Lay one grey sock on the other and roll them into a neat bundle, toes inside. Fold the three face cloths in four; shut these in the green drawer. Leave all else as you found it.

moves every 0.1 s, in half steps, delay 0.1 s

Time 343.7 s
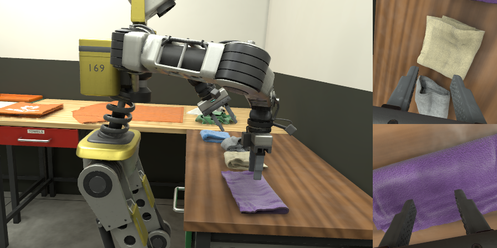C513 R553584454500600500503500400053e526506391 L541563516559581501419559498044e529502583

R500498500500500500500
hold
L500500498500502500500
L497506490500514498500
L496510480498528496497
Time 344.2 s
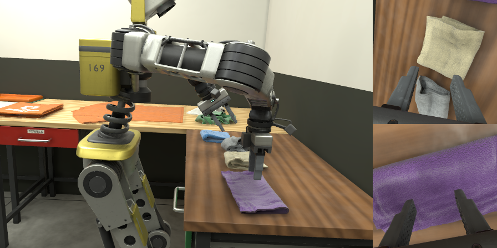C513 R552583454500600500504500400053e526506391 L541563516559581501419559498044e529502583

L494512475496534496500
L494512475496536496497
L494512475496536496500
L494512473496536496500
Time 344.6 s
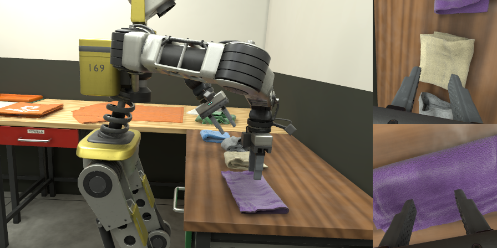C513 R552583454500600500503500400053e526506391 L540565511560579485423561516038e527502586

L492514475496534498500
L492514475496534498496
L492512475496534496500
L492512475496536496497
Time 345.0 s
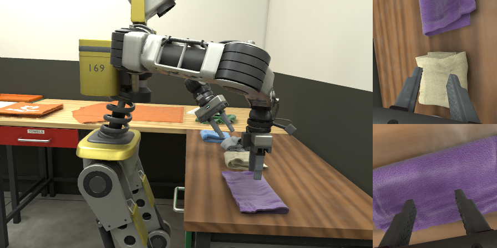C513 R552583454500600500503500400053e526506391 L539568506555577468431564534034e524503590

L492512475496536496500
L492512477496534496500e495490508
L492514477496534496500
L490516475496534496496
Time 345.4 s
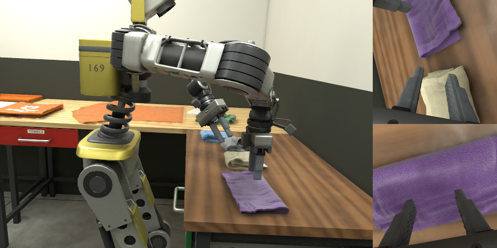C513 R552583454500600500503500400053e526506391 L537571500547574452445567549031e523502592

L490522475496534498500
L492528475498532498500
L492532473498532496500
L492536473496532496500
